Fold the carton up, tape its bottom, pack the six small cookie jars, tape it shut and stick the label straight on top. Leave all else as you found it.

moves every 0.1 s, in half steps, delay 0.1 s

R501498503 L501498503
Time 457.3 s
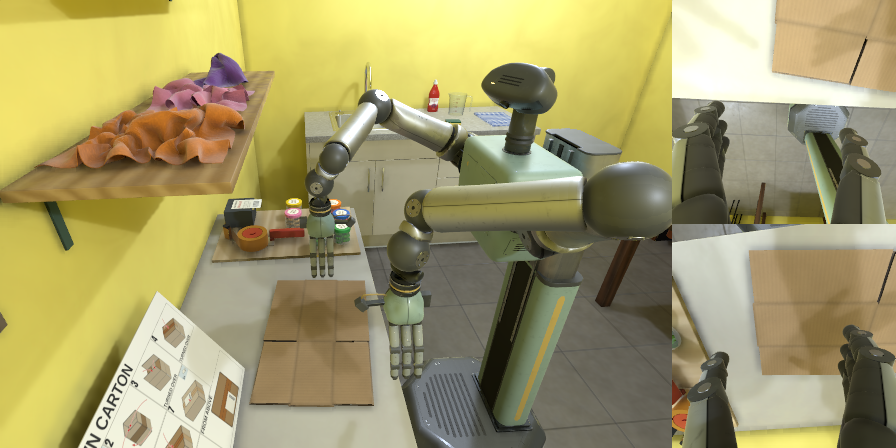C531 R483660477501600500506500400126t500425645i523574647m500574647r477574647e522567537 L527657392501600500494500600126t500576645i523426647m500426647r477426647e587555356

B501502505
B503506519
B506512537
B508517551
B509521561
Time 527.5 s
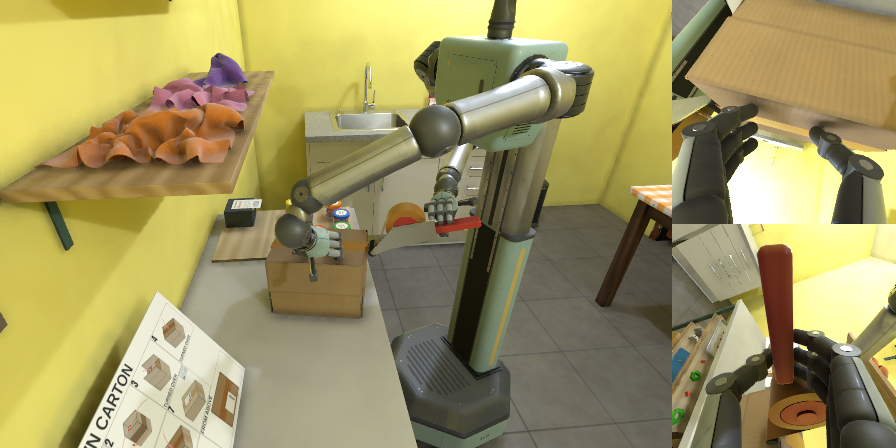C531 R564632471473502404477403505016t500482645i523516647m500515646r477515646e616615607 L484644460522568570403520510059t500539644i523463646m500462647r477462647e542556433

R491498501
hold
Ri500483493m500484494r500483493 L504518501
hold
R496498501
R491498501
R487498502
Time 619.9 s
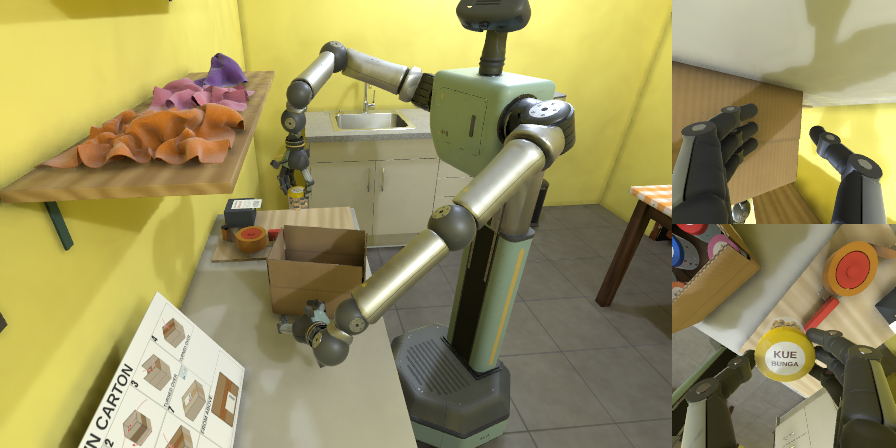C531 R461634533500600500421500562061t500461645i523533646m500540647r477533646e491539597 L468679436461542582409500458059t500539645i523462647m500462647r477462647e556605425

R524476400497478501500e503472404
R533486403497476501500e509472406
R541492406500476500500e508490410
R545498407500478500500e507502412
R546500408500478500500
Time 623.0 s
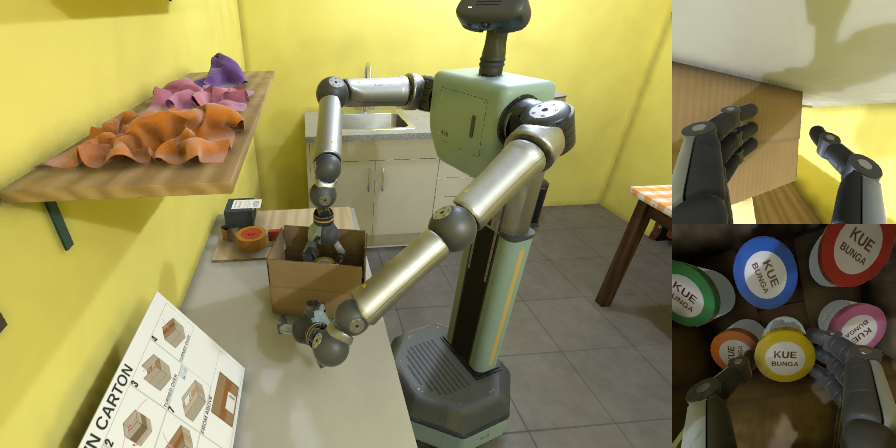C531 R483673487500600500404500528061t500461645i523533646m500540647r477533646e491560549 L468679435461542582409500458059t500539645i523462647m500462647r477462647e557605424

R526498498
R497506501
R472512508
R472520508
R484524505
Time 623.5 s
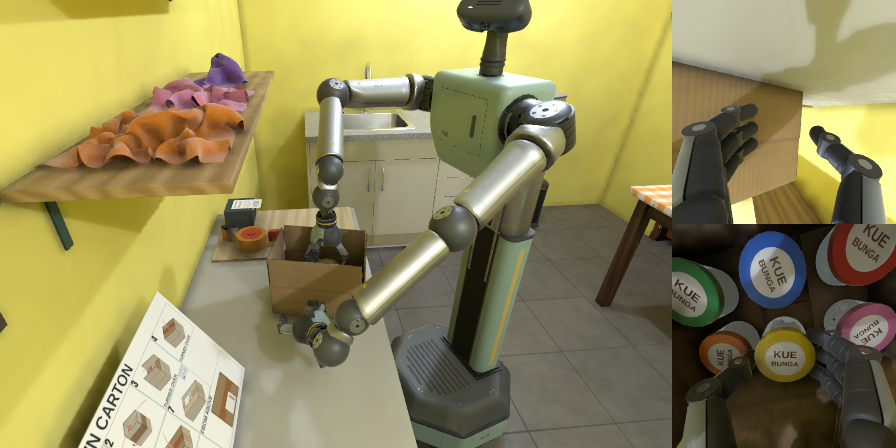C531 R484675487500600500404500528061t500461645i523533646m500540647r477533646e491561549 L468679435461542582409500458059t500539645i523462647m500462647r477462647e556605424

R495524503
R501520503t500512498i500495499m500490499r500494499
R503510503t500504500i500498500m500496500r500498500
Rt500499500i500501500m500501500r500501500
R501498503
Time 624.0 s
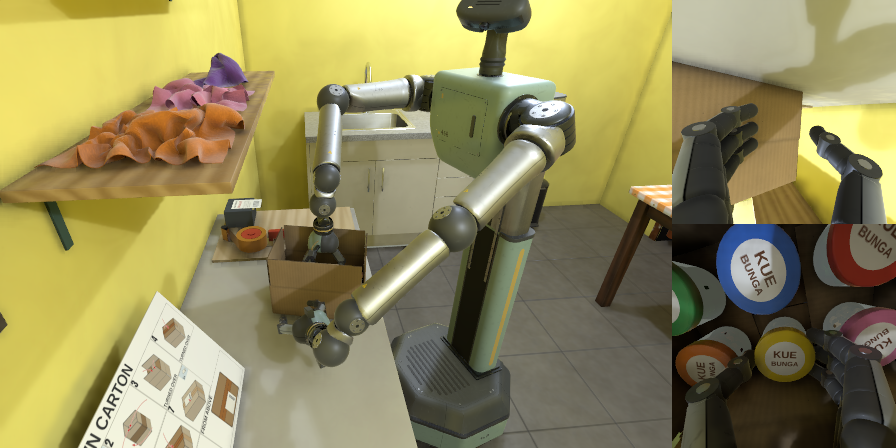C531 R483681487500600500404500528064t500460645i523534647m500541647r477534646e492565548 L468679435461542582409500458059t500539645i523462647m500462647r477462647e557605424

Ri500501500m500501500r500501500
Rt500499500i500501500m500501500r500501500
Rt500497500i500504500m500503500r500503500
Rt500494500i500509500m500505500r500509500
Rr500508500
Rt500497500m500502500
Rt500499500m500499500
Rm500499500
hold
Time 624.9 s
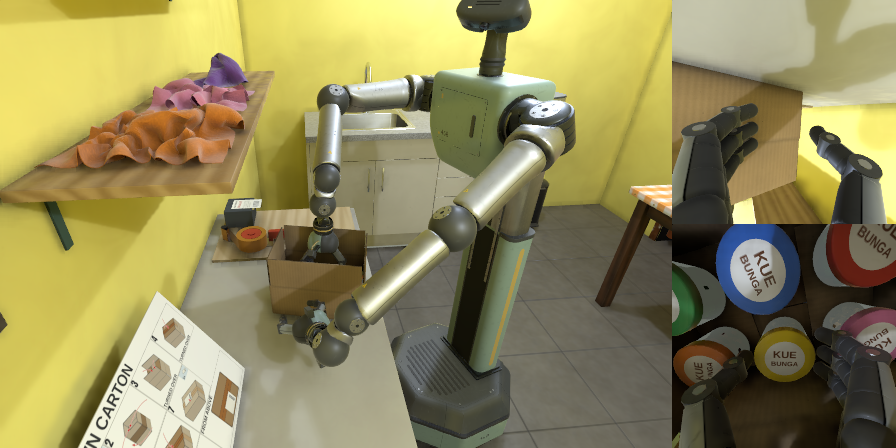C531 R483681487500600500404500528073t500455645i523543647m500545647r477543646e492565548 L468679435461542582409500458059t500539645i523462647m500462647r477462647e556605424

Rm500498500
hold
R501492503 L505492504498500499500t500502500i500498500m500498500r500499500
R501466503 L507472498489500503500t500506500i500495500m500495500r500495500e512466462
R501436503 L513450494480502504500t500509500i500491500m500492500r500492500e527440429
R502418501 L518436491473506504500t500511500i500489500m500489500r500489500
R503406503 L520428492469506505500t500512500i500489500m500488500r500489500
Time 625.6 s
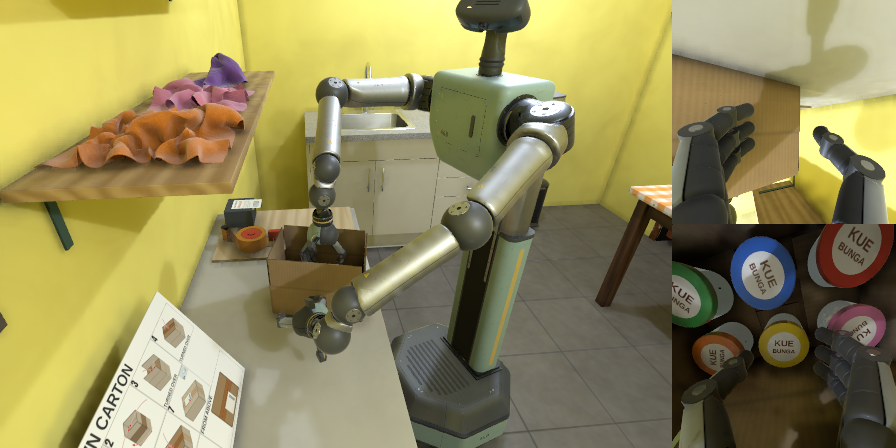C531 R483674487500600500404500528071t500455645i523543647m500544647r477543646e491560549 L468674434461547579409495458068t500543645i523458647m500458647r477458647e560598415

R503394503t500502500i500498500m500498500r500498500 L518420489466506508500t500512500i500489500m500488500r500488500
R501386503t500506500i500494500m500495500r500494500 L520414490464508507500t500513500i500488500m500488500r500488500
R498392506496504499500t500509500i500491500m500491500r500491500 L525418495462508507500t500514500i500488500m500489500r500488500
R482406515480516496500t500511500i500489500m500489500r500489500 L532422504460508508500t500512500i500488500m500489500r500489500
R470430528464530493500t500512500i500489500m500488500r500488500 L542430513460508508500t500513500i500489500m500489500r500489500
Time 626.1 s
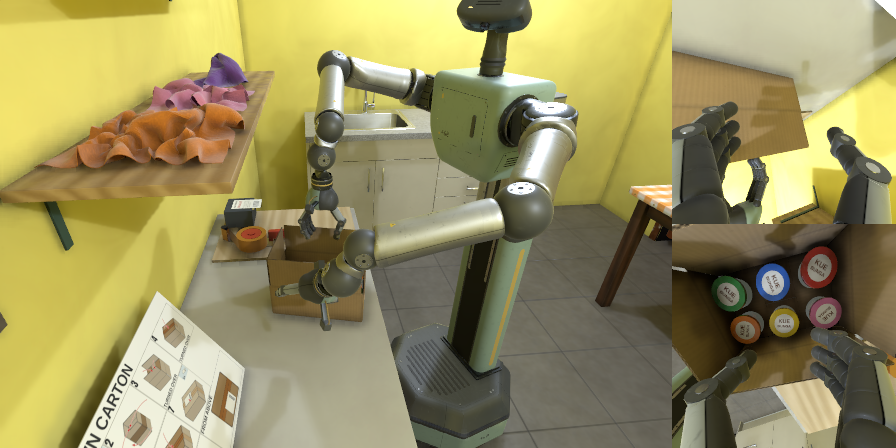C531 R483643487500600497405501531060t500460645i523537647m500538647r477537646e492543556 L475652430461570560408474470106t500563645i523438647m500438647r477438647e576580397

R461458538456540492500t500512500i500488500m500488500r500488500 L549438524460508508500t500511500i500490500m500491500r500490500
R456482540452544491500t500512500i500488500m500488500r500488500 L557446531462508507500m500493500
R455492536451546489500t500512500i500488500m500488500r500488500 L563452533462506507500i500497500
R453494529449546488500t500512500i500489500m500488500r500489500 L564452531462506507500r500499500
R446498525452546485500t500505498i500497499m500497499r500498499 L564452531462508507500
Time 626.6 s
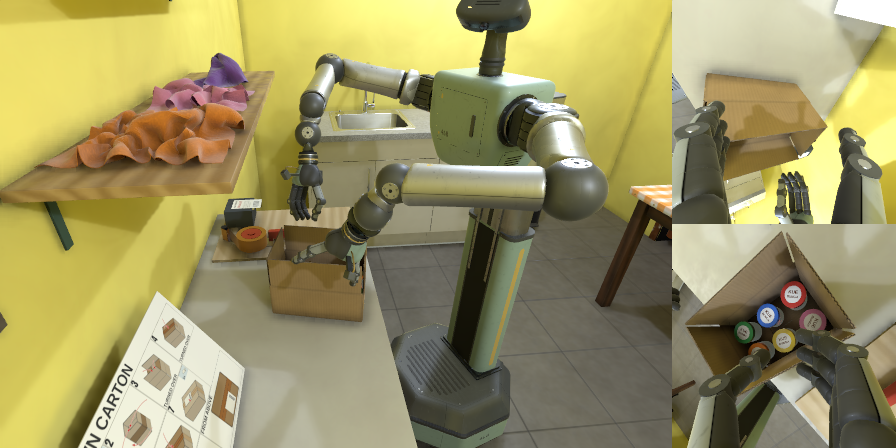C531 R470635496498590456425528560026t500476645i523520647m500521647r477520647e488549594 L489638436458585533409459488126t500575645i523426647m500426647r477426647e590567389

R434502521455546477500t500515494i500492497m500492497r500492497 L565454533462508507500
R426504514457544469500t500502500i500498500m500497500r500498500 L561458540464506507500
R415510509459544464500t500501500i500499500m500499500r500500501e509554530 L556466547467506506500
R413512504461542464500t500510497i500495499m500494499r500495499 L544482560473506504500
R415518496460538468500t500498502i500500501m500500501r500500501 L529502572482504503500
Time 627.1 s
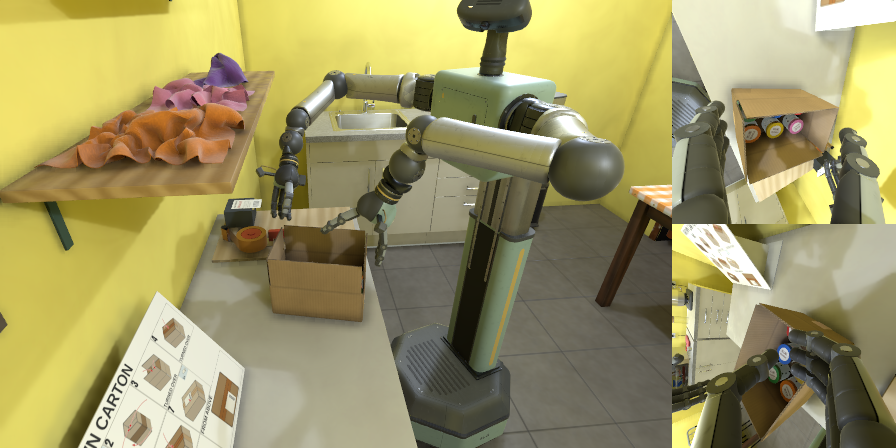C531 R453636499493569428461564566011t500485643i523514646m500514646r477514646e493565615 L504627444453588508412453507126t500576645i523426647m500426647r477426647e592558389

R429536473458532480500t500500501i500500501m500499500r500499500 L513520576e426488535
R444556453460524493500t500508496i500495498m500495498r500494498 L505536571
R468560443468516509500t500498501i500501500m500502500r500501500 L502554547
R488552446478508516500r500502501 L505562525
R501530465488504511500 L506540508
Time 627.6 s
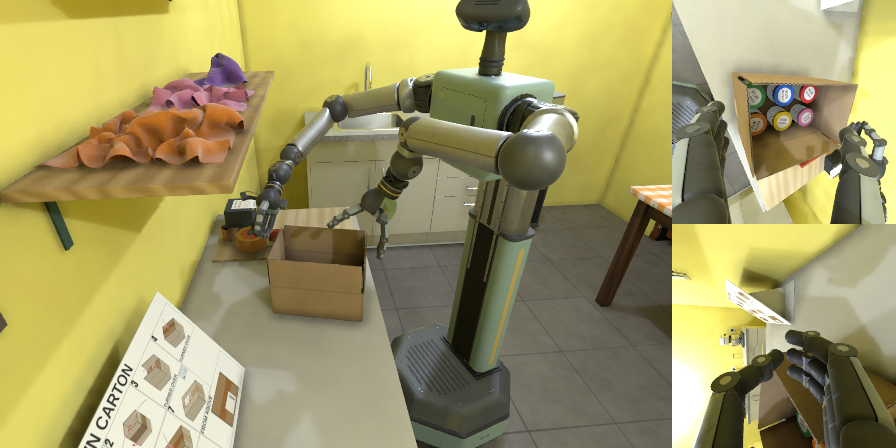C531 R433648489480540411486589543004t500490642i523511645m500511645r477511645e493585610 L507637462452588502413453513126t500576645i523426647m500426647r477426647e575557397

Rt500496502m500502501
hold
hold
hold
hold
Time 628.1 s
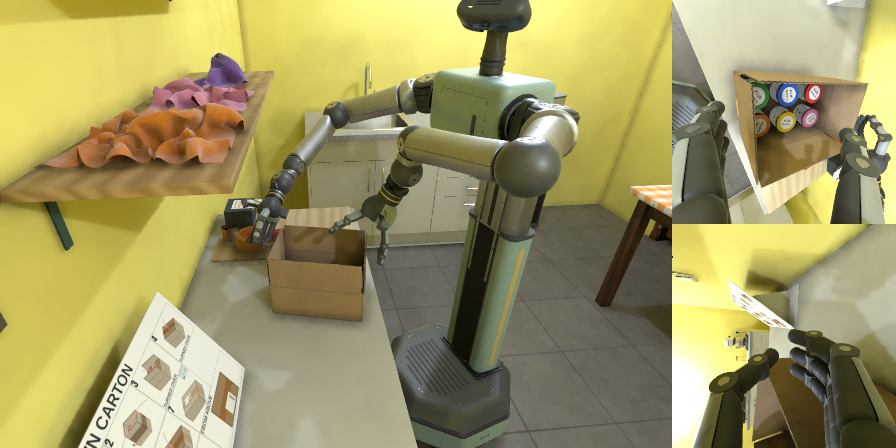C531 R433651486478536410483590540012t500485645i523514646m500514647r477513647e493591606 L508640463452588502413452513126t500576645i523426647m500426647r477426647e574560397

R501498496 L501500498
R502498494 L499502497
L499502497
hold
hold
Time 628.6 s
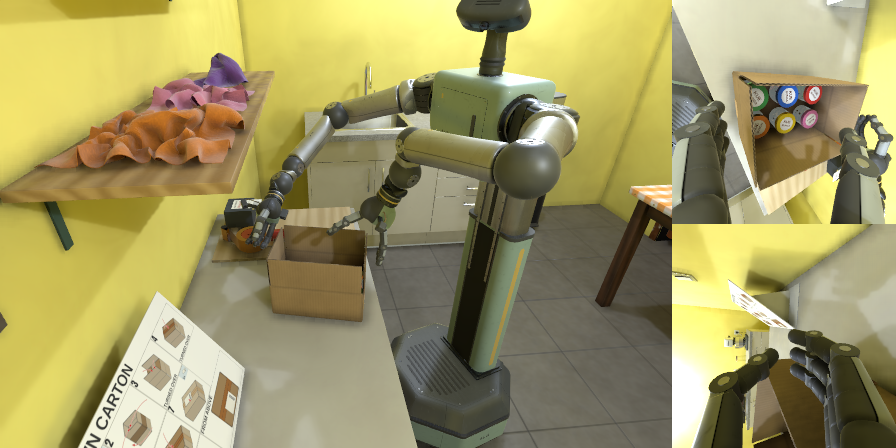C531 R433651485478536410483590540012t500485645i523514646m500514647r477513647e493591606 L507640462452588502413452512126t500576645i523426647m500426647r477426647e574561397

R510500495518504497500 L492508504
R518500491537510495500 L483518507
R521498488544512495500 L479524506
R525500489542510494500 L477522505
R533500490535508495500 L468514507499500502500
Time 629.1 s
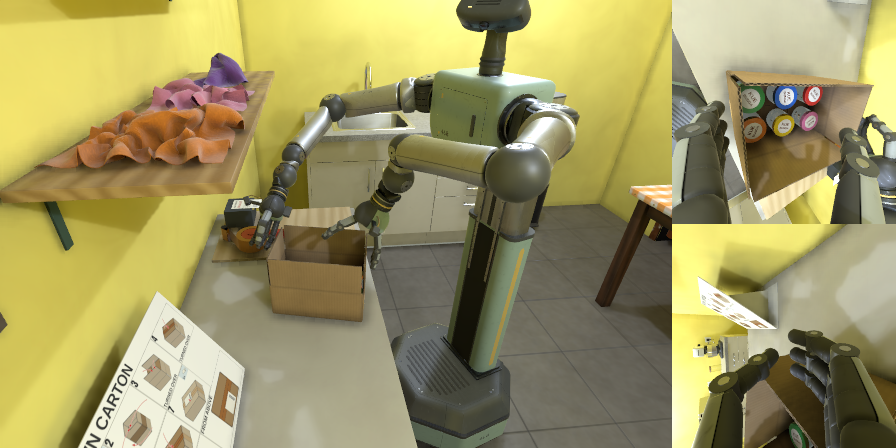C531 R437652484474558423490577562012t500485645i523514646m500514647r477514647e490583603 L503645463453588502413453513126t500576645i523426647m500426647r477426647e571563399

R541500490531508495500 L460506508501500504500
R545506489533508494500 L460502508501500509500
R547510486540510494500e484458419 L460506506501500511500i500501500m500501500r500501500
R547520484537510495500 L460516506502500513500e492520504
R545530485531508495500 L461526504503500516500i500503501m500504501e499528502
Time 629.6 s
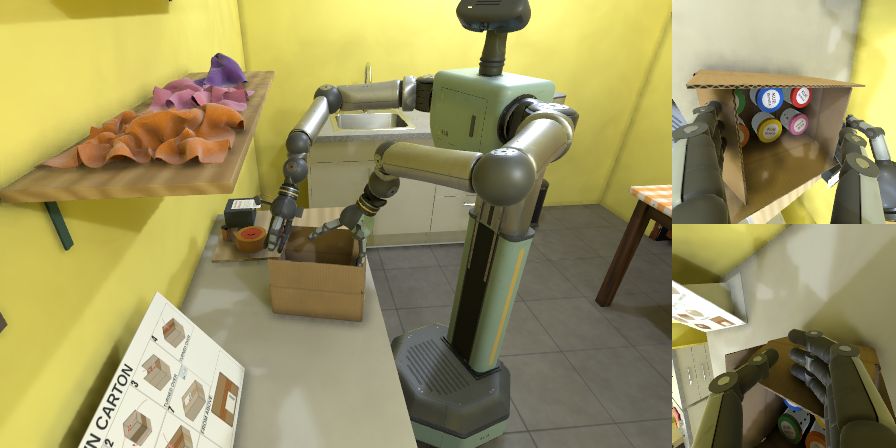C531 R447654482472581449498553585012t500485645i523514646m500514647r477515647e486573590 L492647465448586502415448513126t500576645i523424646m500423646r477423646e567567401

R540540488525506495500 L467538504502498513500i500503501r500504501e497536501
R531544489520506496500 L473544504i500503501m500504501e493538508
R521538492514504496500 L475544505499500489500i500503501m500504501r500504502e471518524
R513528494r500502501 L475542507497500472500i500501500r500505502
R505518497503502499500 L475538507493500462500i500499500m500499500r500506503
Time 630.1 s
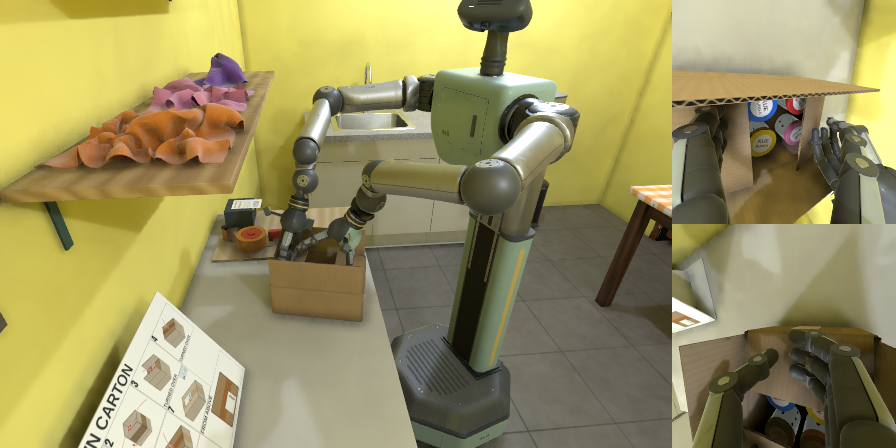C531 R454663480472590467504536593012t500485645i523514646m500514647r477512646e486571573 L484657466450586503414450512126t500576645i523427647m500428647r477423645e563573405

R503510499r500503502 L477534505493500458500
Rr500504502 L482530505493500458500r500507503
R503498503498500499500 L486526504494498460500r500508503
R507464517493498496500r500505502 L491520503495498471500r500508503
R512424533489498494500r500506503 L497512503497500482500r500508503
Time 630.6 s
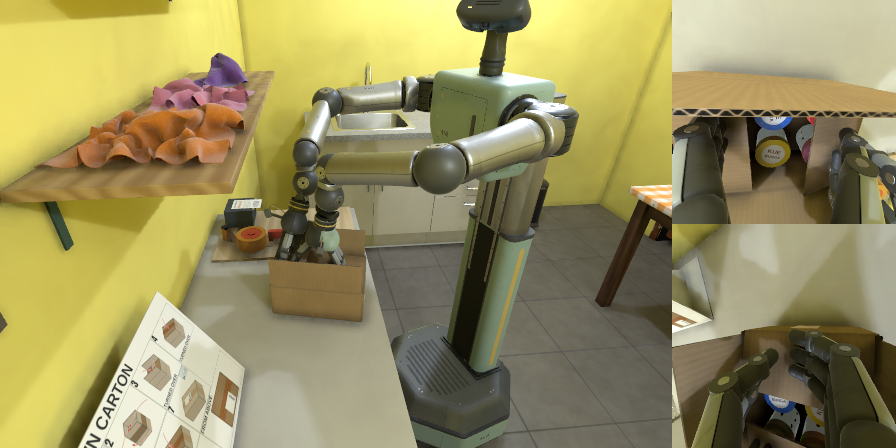C531 R454663480472590467504536593012t500484645i523514646m500514647r477511646e486572572 L479666466487599497402487514126t500575645i523426647m500426647r477425646e546571424

R516404541487498494500r500504502 L501508503497500489500
R519404544485498493500r500499500 L502510501497500491500e482496536
R530424558482498490500r500498499 L502516501499500491500t500499500e480494536
R544450573479498487500 L499518502498500493500e488498532
R555476583477496486500r500499499 L499514502
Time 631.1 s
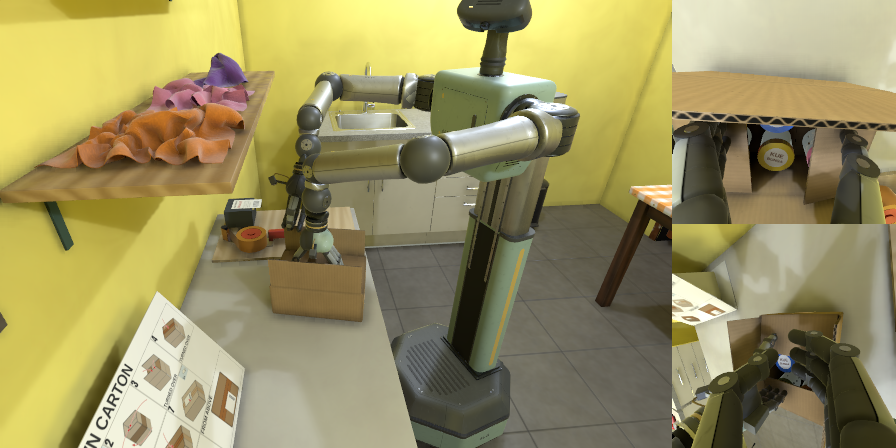C531 R460640494479586454506548587012t500484645i523514646m500514647r477515647e487563595 L479668466497600496401498514126t500576645i523426647m500426647r477427647e540570434

R562492583475496488500 Lr500504501
R565502584475498488500
R560514574476498488500
R540548532484496491500 L504506499501500498500
R516574488493498496500
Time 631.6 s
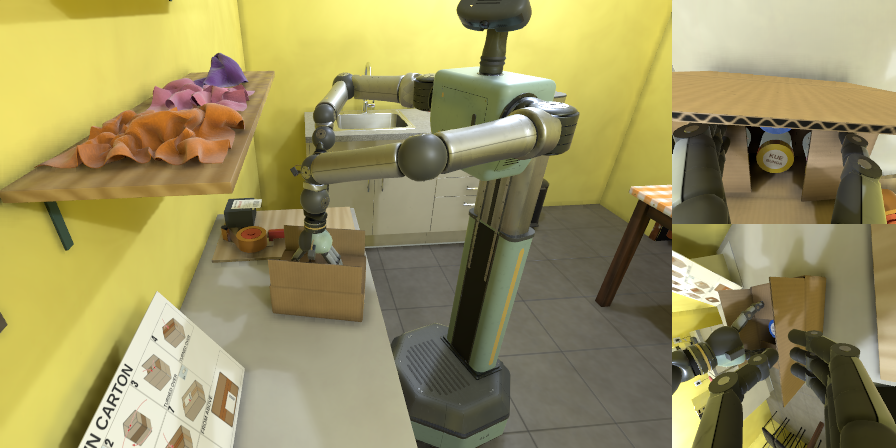C531 R475640514488577437510564576012t500484645i523514646m500514647r477514647e501569630 L478669467498600495401499514126t500575645i523426647m500426647r477427647e539570436

R503556478
R499520491 Lr500503501
hold
Lt500501500r500503502
hold
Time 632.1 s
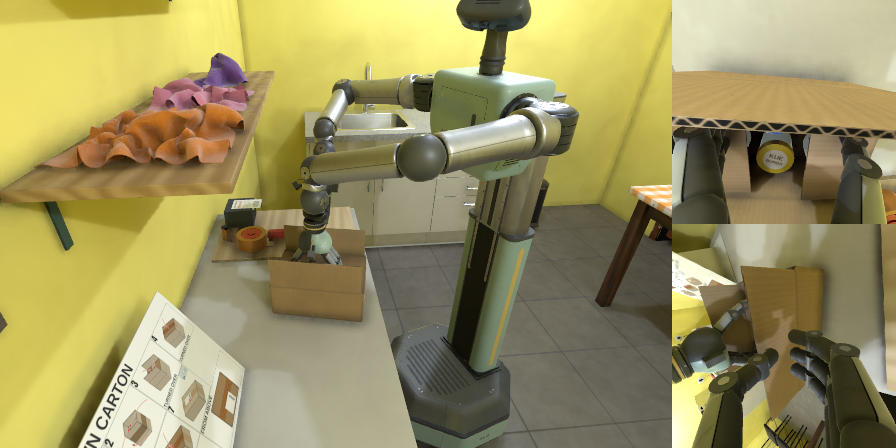C531 R476650512490575434510566574012t500484645i523514646m500514647r477514647e501575630 L478669467499600495401499514126t500575645i523426647m500426647r477427647e539570437

hold
hold
R497498470 L504508499r500502501
R494498441 L504510499e495500509
R491502430e462504435 Lr500502500
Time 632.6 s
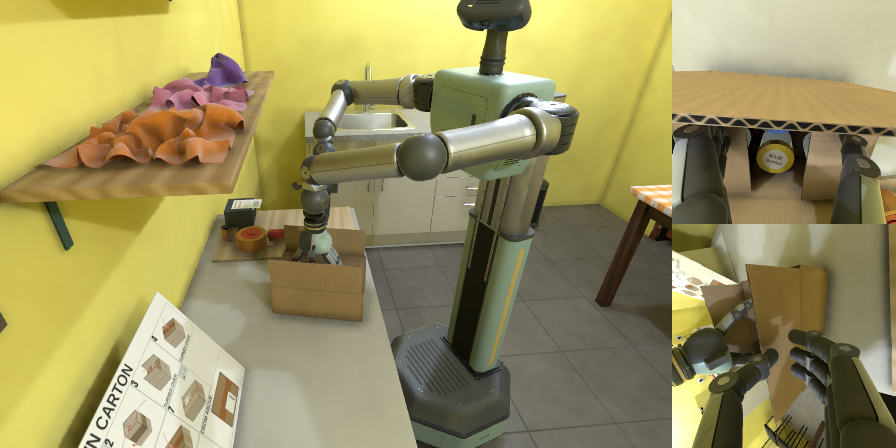C531 R476650510490575434510567574012t500484645i523514646m500514647r477514647e500575628 L478669467499600495401499514126t500576645i523426647m500426647r477427647e539570437

R490506432e466506435
R492516434e471512438 Lr500501500
R491528436e475518440
R492540445t500494502e481526441
R493548456e488532452
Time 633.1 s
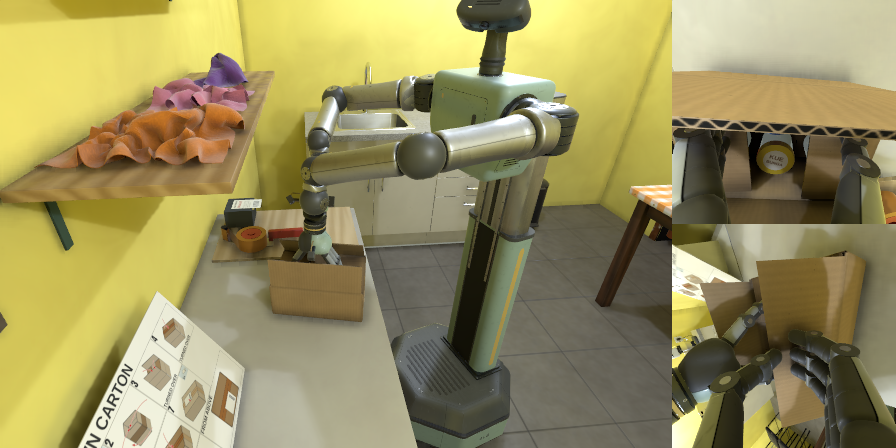C531 R473655491490575434511566574008t500489643i523514646m500514647r477514647e492578611 L478670467499600495401499514126t500576645i523426647m500426647r477427647e539570437

R497548472t500494502e494528467
R499546483t500499501e497524476 Lr500501500
R501540492r500501501e500522485 Lr500500501
R501534498t500501500i500501501e501520490 Lr500499500
R500522500m500502501e501512496
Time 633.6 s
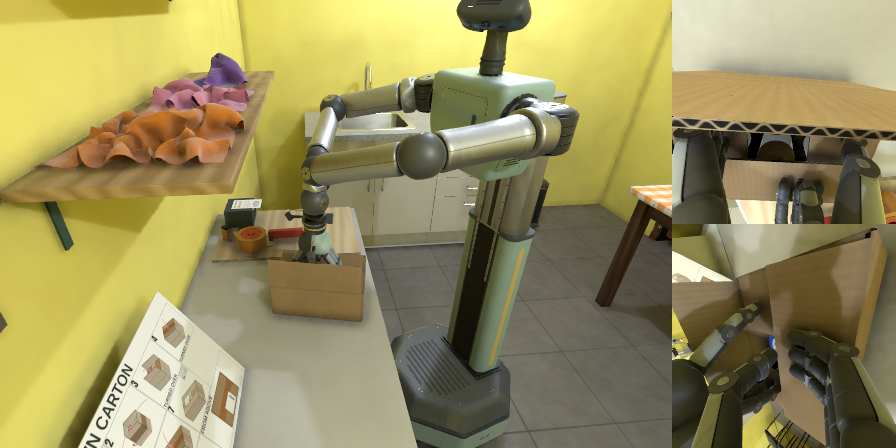C531 R472666486490575434511567574011t500483645i523513646m500513646r477512646e490584603 L478670467499600495401499514126t500576645i523426647m500426647r477427647e539570437

Rr500502501e500508494
Ri500503502r500504502
Rm500504502 Lr500499499
Ri500504502 L504496501
Rm500505502r500505501 L508458502e501458498
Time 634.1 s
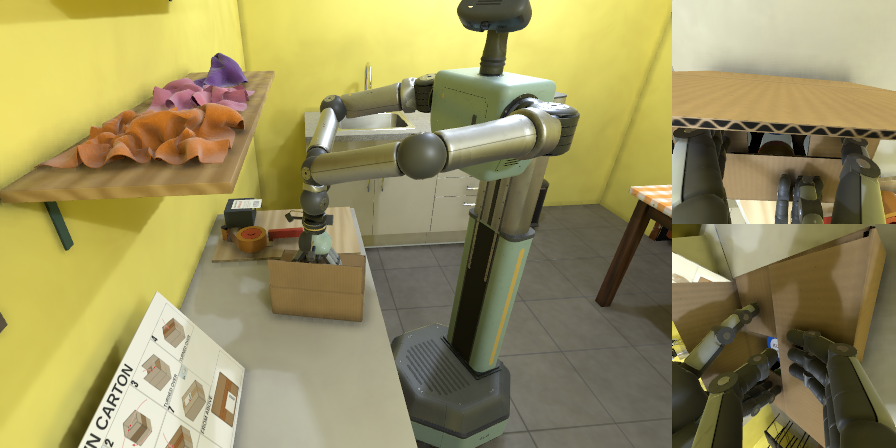C531 R472666486490575435511566574010t500484645i523512647m500512646r477512647e490584602 L478670467499600495401499514126t500576645i523426647m500426647r477427647e539570437

Ri500504501 L511416504t500499500r500499499e506414494
Rr500505501 L514392502r500499500e511406493
Ri500505501m500505501r500506501 L514392496499500502500t500498500i500502500m500502500r500502500e518410489
Rm500505501 L512412468503500509500t500495500i500506500m500505500r500506500e534428459
R502514501m500505501 L513430435507500517500t500492500i500509500m500508500r500510500
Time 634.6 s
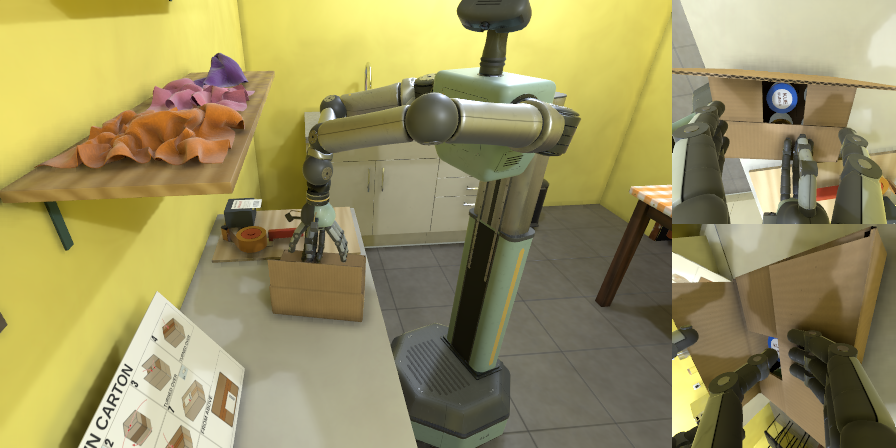C531 R472666486490575435511566574012t500484645i523513647m500513647r477513646e490584602 L481646467496600495401497514126t500574645i523427647m500427647r477427646e541551435

Rr500506501 L513458408509502524500t500490500i500510500m500510500r500510500
L511480394510502528500t500490500i500510500m500510500r500510500
Rm500505501 L510496392509502532500t500492500i500510500m500511500r500510500
L511512407509502530500t500493500i500511500m500511500r500511500
Rr500506502 L512546464507500519500t500494500i500511500m500511500r500511500
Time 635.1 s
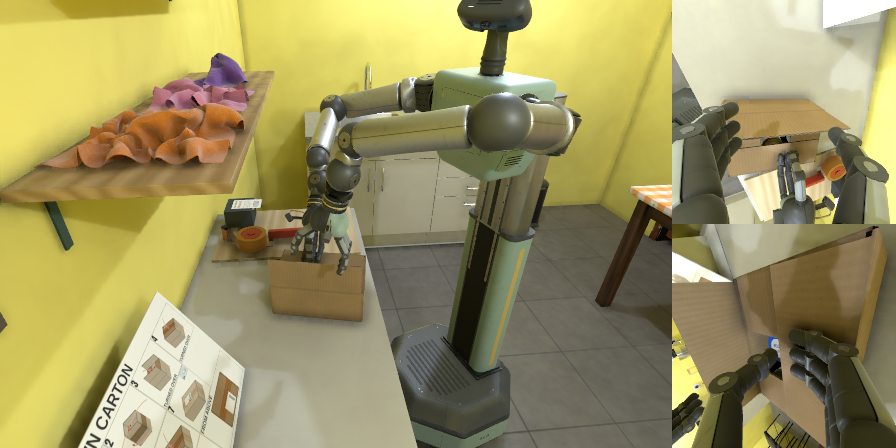C531 R472666485490575435511566574012t500484645i523514647m500514647r477514646e490584602 L483639442472596503405472515101t500561646i523443647m500443647r477443647e563545408

Ri500504500 L510570522503500509500t500493499i500511499m500511499r500512500e498536493
L508552553t500493499i500511500m500511500r500512500e477524512
Ri500503500 L511516556t500492499i500511500m500511500r500510500
L515502553t500491500i500505500m500505500r500505500
L517504552t500490500i500504500m500504500r500504500
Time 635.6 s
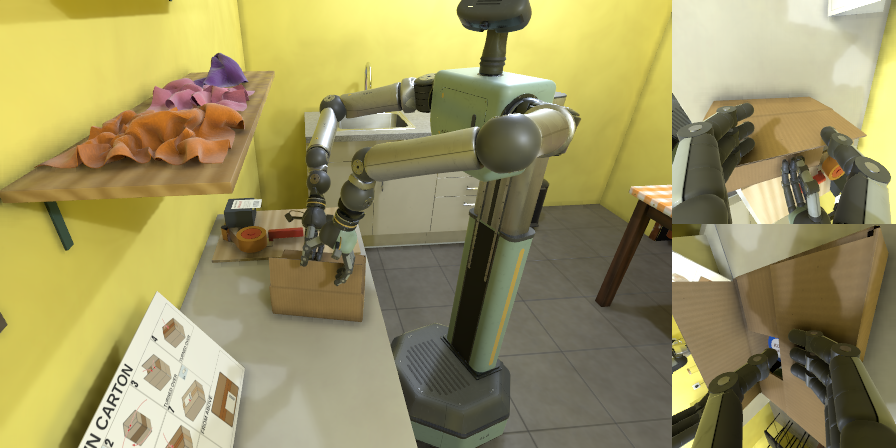C531 R472666485490575435511566574013t500484645i523514646m500514647r477514647e490584602 L486650448465594505407465514075t500552645i523459647m500459647r477458647e566552403

L518510554t500490500i500502500m500502500r500503500
Ri500503501 L518518554t500498500i500503500m500503500
Rm500503501r500504501 L521524551t500488499i500509499m500509499r500508499
L525528548t500476496i500514498m500514498r500513498
L527534540t500472494i500514498m500514498r500512498
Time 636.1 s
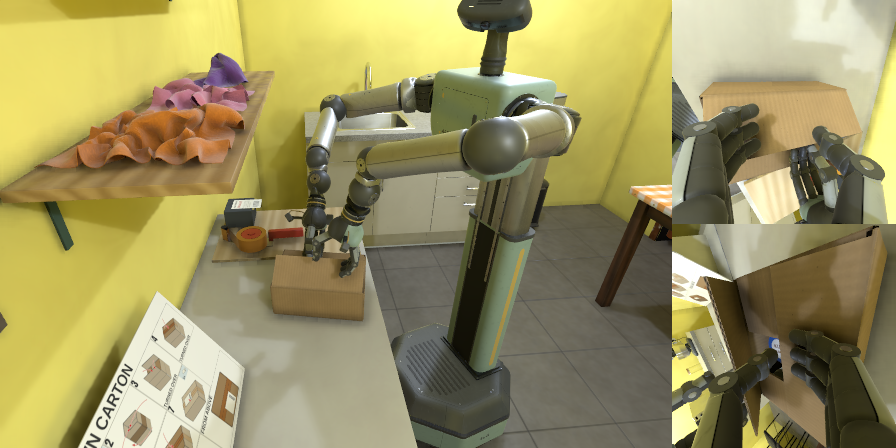C531 R473666486490575435511566575013t500484645i523515646m500515647r477515647e490584602 L491654460465594505407465515057t500540645i523466646m500466646r477468646e562554407

L525538533t500504501i500494501m500494501r500491502
Ri500503502m500503501 L522532536r500483503
L523526541t500516503r500478503e476512522
Ri500502502 L521518547r500480502
Ri500502501m500503501r500504502 L517514545
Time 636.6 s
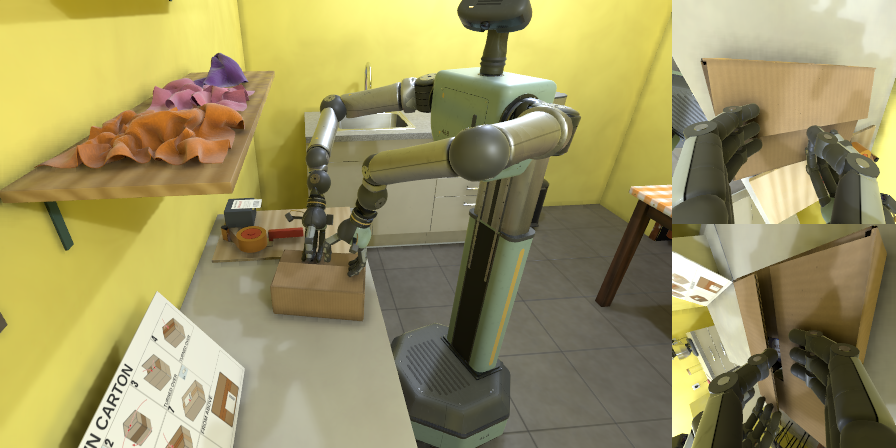C531 R473666486490575435511566574013t500484645i523514647m500514647r477514647e490584602 L497661470465594506407465514055t500537645i523463647m500465646r477462647e557559410

L512514529m500496500r500501500
L505518510r500507500
Rr500504501 L501520503i500498500
L500520500
Ri500503500
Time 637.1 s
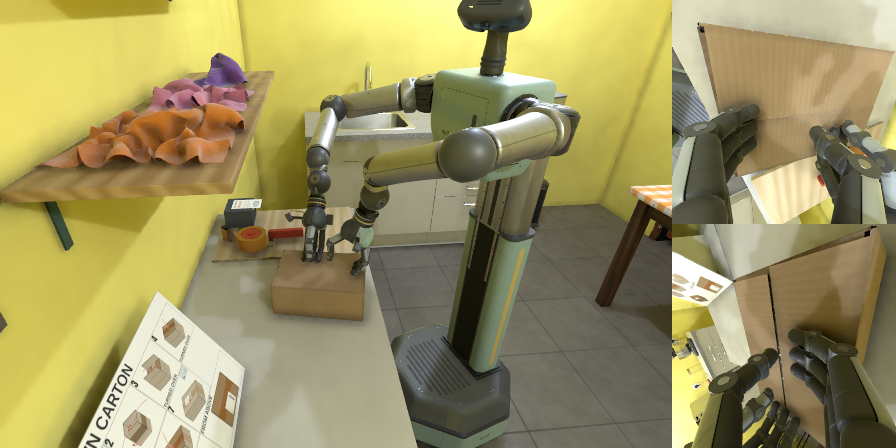C531 R473666486490575435511566574012t500484645i523514647m500514647r477514647e490584602 L498664476466594505407465514060t500539645i523464646m500462646r477460647e554561414

Li500496501m500501500r500501500
Li500495501
hold
Li500494501
R500512500 Lm500500501
R500502500 Li500493501
R500490506498504499500t500499500i500505501m500505502r500506501
R493468534499514491500t500496499i500508500m500509501r500509500 Li500493501
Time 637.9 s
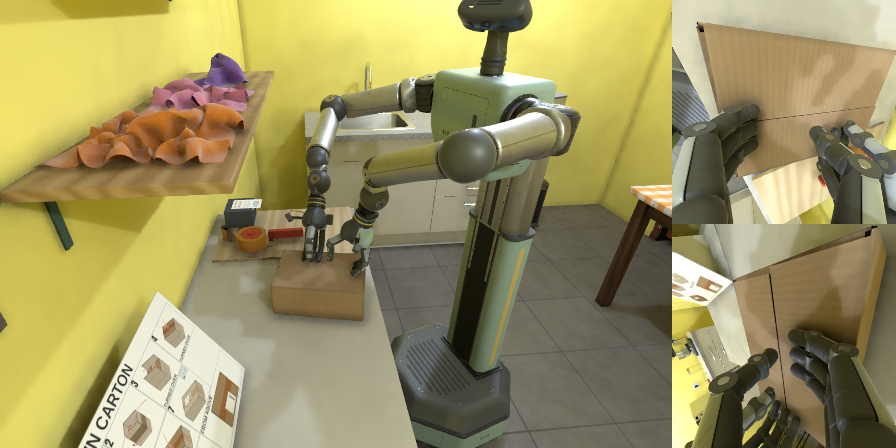C531 R473666486490575435511566575013t500484645i523514647m500514647r477514647e490584602 L498665476466594506407466514060t500539645i523464646m500462646r477462646e554562414

R485450560501528484500t500492500i500508500m500508500r500508500 Li500493501r500500501
R479458567507542473500t500490500i500508500m500508499r500508499 Li500492501
R475478557510554463500t500488500i500509500m500508499r500508499 L503510499
R472488548512560457500t500490500i500508500m500508499r500507499
R471492545512560457500 Li500492501
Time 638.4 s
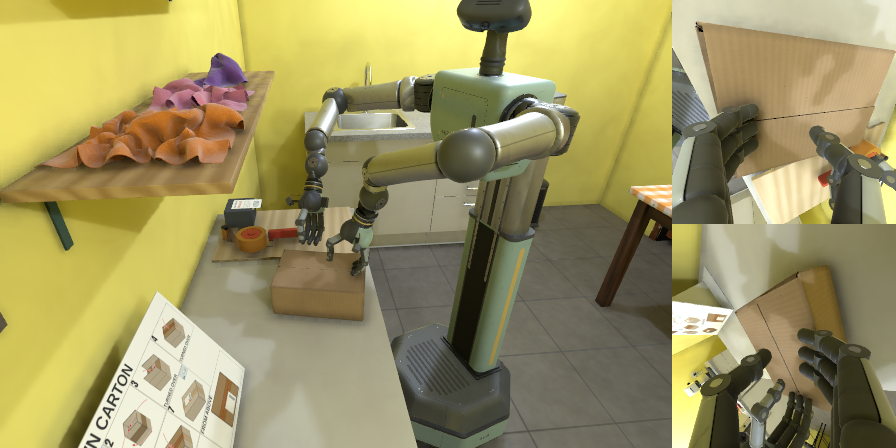C531 R468657499486580442546557568033t500475645i523525647m500526647r477526647e492579612 L498665476466594505407466514060t500539645i523463646m500462647r477462647e554561414

R469492545511560459500e494482492
R468492547513562460500m500501500e492482485
R470494547513562460500e494484487 Li500492501
R471494545510562463500
R470498547508564467500 Li500492501
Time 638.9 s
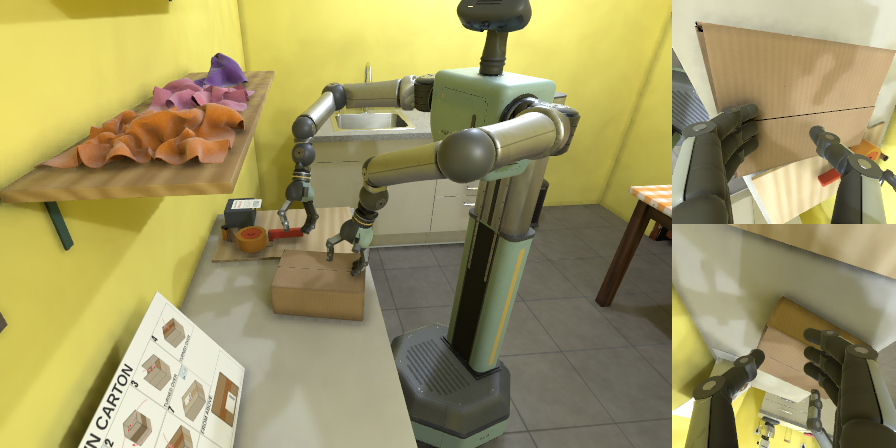C531 R459655513490590458592524530045t500468645i523531647m500531647r477531646e491574611 L498665476466594506407466514059t500539645i523463647m500462647r477462647e554561414

R470500549507566471500 Li500491501r500499500
R470504553508568475500
R472506556508570482500
R471508558507572485500
R471512558507574490500
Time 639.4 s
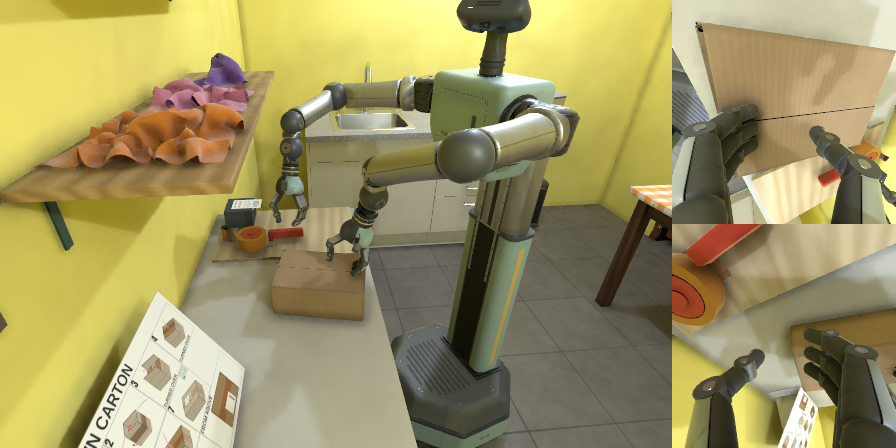C531 R452656525492595469597500476045t500468645i523531647m500531647r477531646e492575612 L498665476466594505407466514059t500539645i523463647m500462647r477462647e554561414

R472512556509574492500
R470512555509572492500e499500496
R472514556509572492500e497500491 Li500491501
R472516556509572492500e494502486
R472522556509572492500
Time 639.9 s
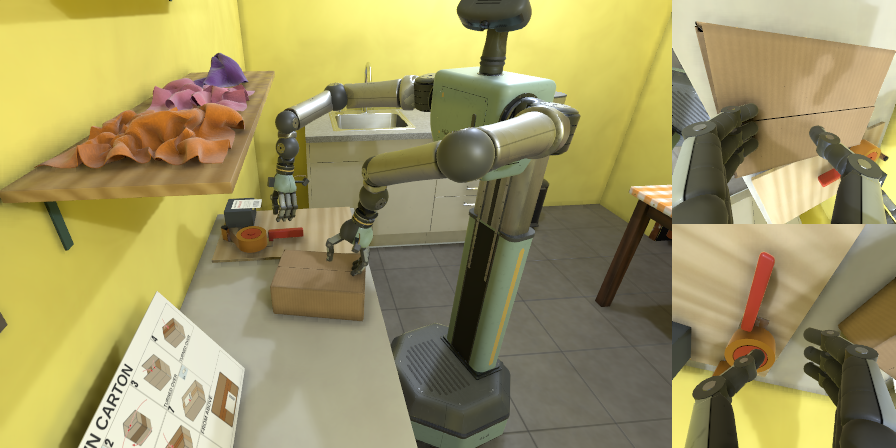C531 R443659542484598484559496419045t500468645i523531647m500531647r477531646e492576613 L498665476466594505407466514059t500539645i523462647m500462647r477462647e553561414

R471528550506566494500 Li500490500m500499500
R483544532506544496500
R494546513503518499500
R499530502 Lr500499501
R502508501
